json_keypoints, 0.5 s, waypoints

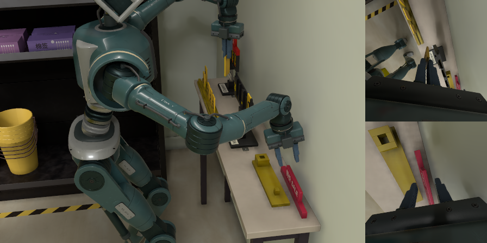R 554 -287 878, 24 -1 -97, 97 -5 24, 41. L 440 128 1084, 1 1 -100, 83 -56 1, 5. Base. Camera 112 -1372 1674, 9 86 -50, 99 -12 -3
{"right": {"points": [525.5, -286.2, 994.7, 524.2, -285.6, 870.9, 583.7, -288.5, 885.4]}, "left": {"points": [438.1, 127.3, 1204.3, 449.7, 121.3, 1084.4, 429.4, 135.0, 1084.2]}, "base": [0.0, 0.0, 0.000]}

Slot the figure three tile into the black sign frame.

{"right": {"points": [525.2, -286.4, 994.5, 524.0, -285.6, 870.6, 583.4, -288.5, 885.2]}, "left": {"points": [461.6, 30.2, 1230.4, 472.8, 31.5, 1110.5, 452.8, 31.8, 1110.3]}, "base": [0.0, 0.1, 0.000]}
